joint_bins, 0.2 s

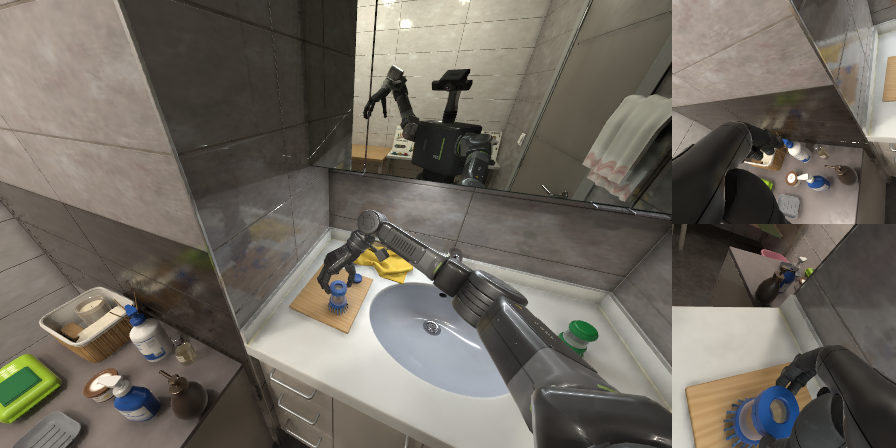R joints 63 35 -54 67 95 -81 -64, 537 -189 99, 0 0 -100, 4 100 0, 50, tips 15 14 124, 23 79 126, 6 78 125, -10 40 66, -21 39 59. L joints 18 131 32 123 126 -75 47, 276 246 479, 0 0 -100, -100 0 0, 96, tips 15 12 123, 21 -106 124, 4 -106 125, -13 -107 122, -28 -104 102. Torso joints 350. Base. Head -18 31. Camera 81 -28 615, 81 -27 -52, -32 -95 0

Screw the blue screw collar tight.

128 128 128 128 128 128 128 90 128 129 128 128 127 128 128 127 128 128 128 128 128 128 128 128 128 128 128 128 128 128 255 128 128 128 128 128 128 128 128 128 128 128 128 128 128 128 128 128 128 128 128 128
